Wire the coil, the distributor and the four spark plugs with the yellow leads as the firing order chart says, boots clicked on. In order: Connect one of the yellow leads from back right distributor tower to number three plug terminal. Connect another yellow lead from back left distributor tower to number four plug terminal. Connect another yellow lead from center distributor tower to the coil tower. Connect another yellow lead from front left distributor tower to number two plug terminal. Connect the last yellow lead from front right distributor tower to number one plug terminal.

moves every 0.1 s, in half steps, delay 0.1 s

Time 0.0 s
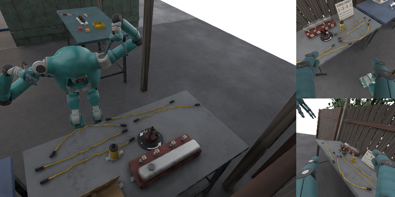C543 R354675473597508477481465408126t500425646i512574647m488574647e260735487 L456658532502573432401511509126t500575645i512426647m488426647e489669611

hold
R500496500 L500496500
R499484502e495482504 L499484502e507490490
R499468502e493466507 L498470503498500499500e512476486
R499456502498500499500e493454510 L499458504e511462488
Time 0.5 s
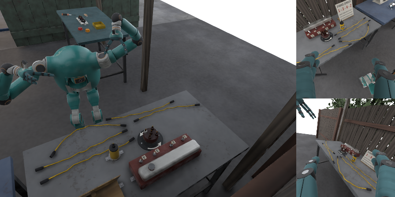C543 R354671473597508477482465408126t500425646i512574647m488574647e259731487 L455654533502573431401511509126t500575645i512426647m488426647e490666609

R501448503e493446507 L501448503e507454486
R501444503e495442504 L499444502e507452483
R499450502e496448507 L499450502e506456492
R499456502497500501500e498456511 L499456502498500499500e503458499
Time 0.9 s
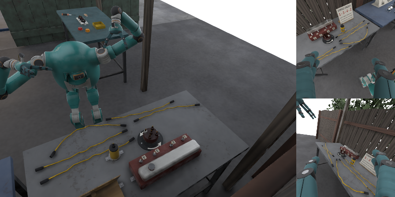C543 R354660473597507478481464408126t500425646i512574647m488574647e258719488 L455643533502572431401511509126t500575645i512426647m488426647e492656607

R499458502e499458512 L498458503e501458506
R499456502e498458513 L498458503e499456509
R499456502e499456516 L499458502e496454517
R499458502e498456518 L500456500497500501500e495452521
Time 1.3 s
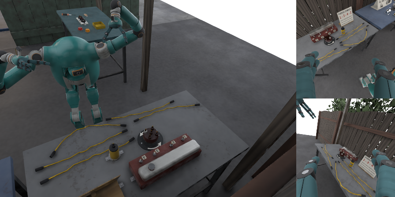C543 R353650474597507477481463409126t500425646i512574647m488574647e258710491 L455634534502572431401512509126t500575645i512426647m488426647e492647608

R499460502e498458521 L500456500e494450523
R500458500e497456522 L499458502500500500500e494448520
R501462498e495456525 L499462497e494448520
R502474494e496464531 L500472493502500501500e493450524
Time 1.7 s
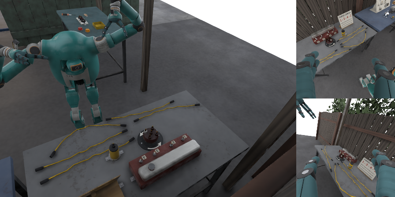C543 R353641474597507478482463409126t500425646i512574647m488574647e257700495 L455624534502571430401512509126t500575645i512426647m488426647e491636613

R503492492504500501500e496478531 L502486489504500501500e492460526
R503506492e495490521 L505500489504500501500e495478511
R503510492e496500507
Re498498496 L499500497
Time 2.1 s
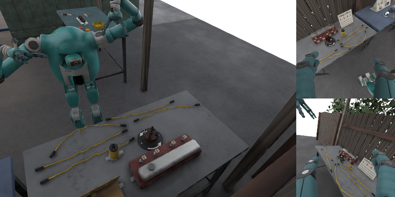C543 R354641472597508478482465408126t500425646i512574647m488574647e257698500 L456624532501574432401511510126t500575645i512426647m488426647e490630615

hold
hold
R498496503 B501500501
B507503503
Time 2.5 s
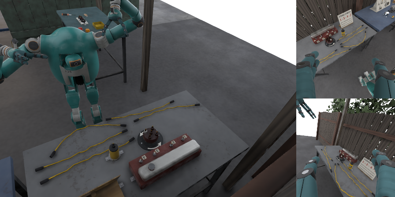C543 R354640472597507478482465408126t500425646i512574647m488574647e256697499 L456623532502573432401511509126t500575645i512426647m488426647e490631614

B517507508
B528512514
R507500493502500501500 B538517520
L506502495 B547521524
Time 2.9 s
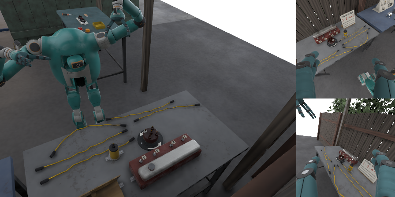C543 R363640466598507481484465408126t500425646i512574647m488574647e263697492 L463623528504573432401511506126t500575645i512426647m488426647e494631612

B554524527
B558526529
B559527530
B559527530
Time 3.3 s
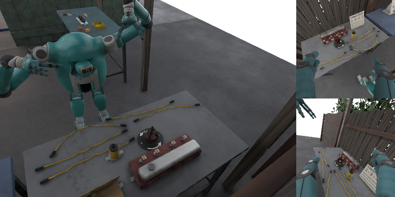C543 R394641444599508490493465406126t500425646i512574647m488574647e294697459 L488623516510573433401511497126t500575645i512426647m488426647e511631603

B557525529
B552523526
B545520523
B537516519
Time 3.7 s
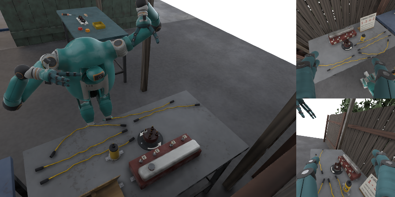C543 R422641429600508498501465406126t500425646i512574647m488574647e321697436 L510624508515573434401511489126t500575645i512426647m488426647e526631596

B527512514
B516507508
hold
hold
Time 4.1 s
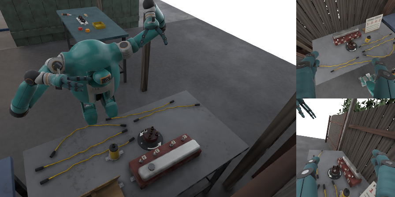C543 R433641424600508501504465406126t500425646i512574647m488574647e331697428 L518624505517573434402511486126t500575645i512426647m488426647e531631594

B500500500
E493512
E477539
E459571
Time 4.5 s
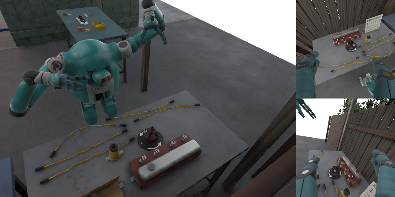C543 R432640424600508501504465406126t500425646i512574647m488574647e330697428 L517623506517573434402511486126t500575645i512426647m488426647e531631594

E446593
E445596
E456576
hold
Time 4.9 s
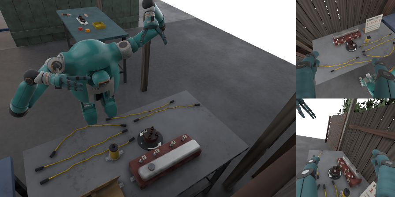C543 R432640425600508501504465406126t500425646i512574647m488574647e331697428 L517623506517573434402511486126t500575645i512426647m488426647e531631594

hold
hold
R500500500
hold
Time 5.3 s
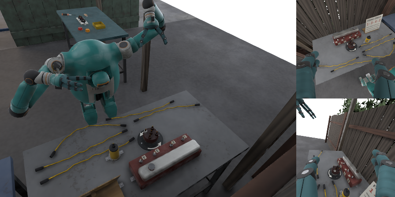C543 R432640424600508501504465406126t500425646i512574647m488574647e331697428 L517623506517573434402511486126t500575645i512426647m488426647e531631594

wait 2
R494500494t500507500i500493500m500493500 L498502492t500492500i500508500m500508500
R489504484t500512500i500488500m500488500 L493504480t500488500i500512500m500512500
R480514467501500505500t500511500i500489500m500489500 L489514463503502499500t500489500i500511500m500511500
R475522457500498512500t500509499i500490499m500490499 L483522450505504499500t500491500i500511500m500511500
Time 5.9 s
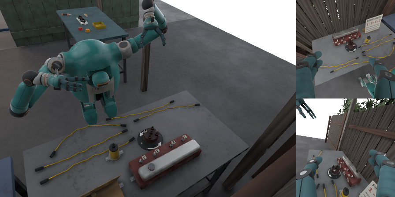C543 R429642421600509501504466406110t500436646i512563647m488563647e330698429 L516625502517574434402511487110t500564646i512437647m488437647e538633584

R472530453501496522500t500507500i500489500m500489500 L479534441509508496500t500493500i500511500m500511500
R473534456501496529500t500506500i500489500m500489500 L479542438513512494500t500494500i500511500m500511500
R475538460499496532500t500506500i500488500m500488500 L479548441516514496500t500494500i500511500m500511500e517504424
R478542459499496532500t500507500i500489500m500489500 L480552444516516496500t500494500i500511500m500511500e507498441
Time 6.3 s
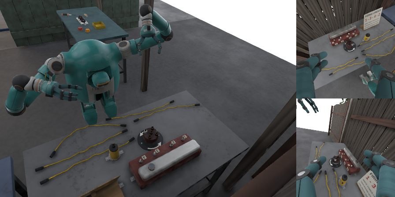C543 R424649412596528504514467406088t500444646i512550647m488550647e326692429 L511634489514579440401515496089t500556646i512450647m488450647e544635564

R478546459499496532500t500507500i500489500m500489500 L482556445517516494500t500493500i500511500m500511500e505500445
R477546461499498532500t500508500i500488500m500488500 L482558445517514494500t500492500i500511500m500511500e509512438
R477548461498498531500t500509500i500488500m500488500 L481558447516514496500t500491500i500512500m500512500
R477552461498496531500t500509500i500488500m500488500 L482562448515514498500t500491500i500512500m500512500
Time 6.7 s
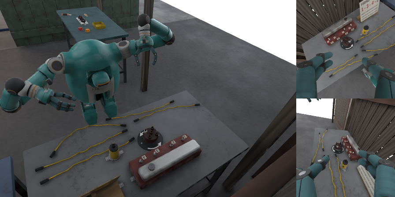C543 R418660403587549506523471407065t500453646i512536647m488536647e325685427 L507646477511586450402518509066t500547646i512463647m488463647e545636551

R477554461498496531500t500509500i500488500m500488500 L484564449514514497500t500491500i500512500m500512500
R477554461496496530500t500511500i500488500m500488500 L484562449515512495500t500490500i500513500m500513500
R475554460494496529500t500512500i500494500m500494500 L481562449515512495500t500489500i500506500m500506500
R473556459494498529500t500512500i500495500m500495500 L481564449514512497500t500488500i500506500m500506500e493514449
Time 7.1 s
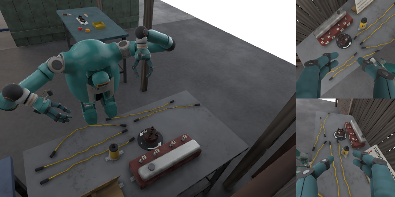C543 R413672394573568508533475409040t500466646i512523647m488523647e325680426 L503660466510591459404520521041t500535646i512477647m488477647e545642537

R475554460494498526500t500513500 L483564450512512496500t500487499e492506458
R474556461494496526500t500507498i500492498m500492498 L485564451512514496500t500496499i500505499m500505499e488512453
R474556461494496526500t500503500i500499500m500499500 L482566452514514497500t500488496i500511497m500511497
R474554461493498528500t500502500 L482566452514512497500t500498499i500501499m500501499
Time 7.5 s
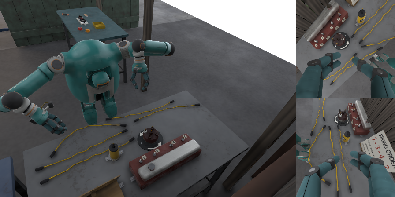C543 R408683387560580507539478411024t500477645i512518646m488518646e326679425 L500673457509594466407520531027t500525645i512481647m488481647e543643529

R474560461493498528500 L485570451514512497500t500490497i500505498m500505498
R472556460492498525500t500502500i500501500m500501500 L485566451512512496500t500501502i500495501m500495501
R471556462492496525500 L484566453512512496500
R471558462491496527500 L483568455514512497500
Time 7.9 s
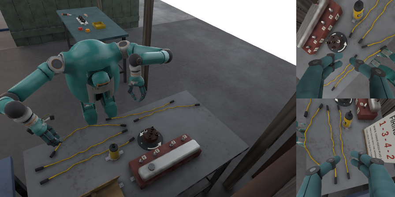C543 R400697377541591503546482413024t500479646i512520647m488520647e329677423 L496689446510597477411519542020t500520645i512483646m488483646e538651514

R473558463491496527500 L484568456514512497500
R473556463489496526500 L484568456515512495500
R472556465489498526500 L484568456515514495500
R472556465489498526500 L484568456514514497500
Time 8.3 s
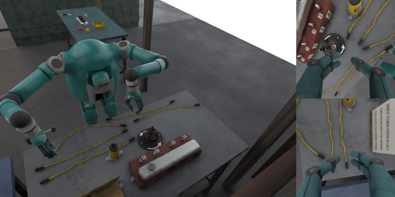C543 R394710369522597497551486416024t500479645i512520647m488520647e331677422 L493704437511599487416516553023t500521646i512481646m488481646e531658503

R474556466488496528500 L484570456514514497500
R474556466486496527500 L485570459515514495500
R475556469486496527500e514518497 L486568461516514493500
R474558470486496527500 L486568461517516494500
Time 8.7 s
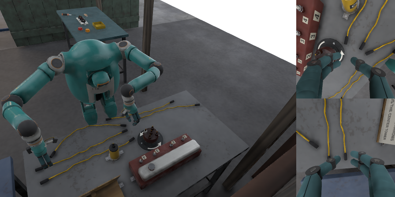C543 R388720362505599489556488418024t500479645i512520647m488520647e334678421 L490718429513599496422513561023t500521646i512481646m488481646e524663495

R475560471486496524500 L487570464515514495500
R477556472487496522500 L489568468512512496500
R480556479491498515500 L491564476508508498500
R486548485495500509500 L494552483505504499500
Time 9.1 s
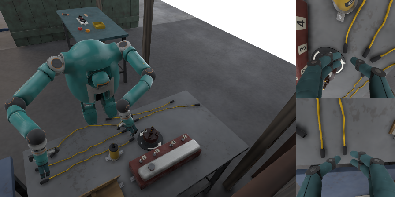C543 R383733356488597480560491421024t500479645i512520647m488520647e336682420 L487733422517598506429508570023t500521646i512481646m488481646e512669486

R491534492 L496536491501502498500
R498522496 L498522496
L500510500
hold
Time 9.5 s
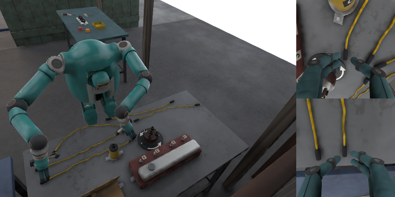C543 R381740355486597479560491421024t500479645i512520647m488520647e337685421 L487740420518598507430507571023t500521646i512481646m488481646e507673483

R500500500
hold
L500502500
R500506500501502498500 L503508499
R500514500502504497500 L503514499499502502500
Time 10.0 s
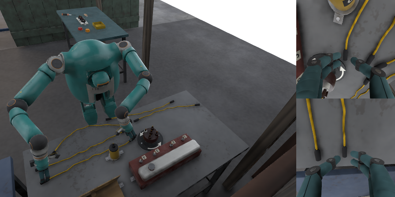C543 R381740355486597479560491421024t500479645i512520647m488520647e337685421 L487740420518598507430507571023t500521646i512481646m488481646e507673484

R501518498505504496500 L503518499
R501518498505504496500 L504520500500502500500
R501518498505504496500 L503520502500502500500
R500520500505504496500 L503520502500502500500
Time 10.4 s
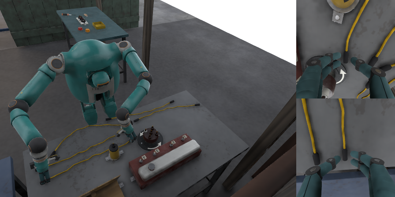C543 R381744354489598482557492418024t500479645i512520647m488520647e338686421 L488744420517598507431507572023t500521646i512481646m488481646e507675484

R500520500 L503520499500502500500
R500520500 L500520500
R500520500 L500518500
R500518500t500503500i500497500m500497500 L500516500t500497500i500502501m500502501
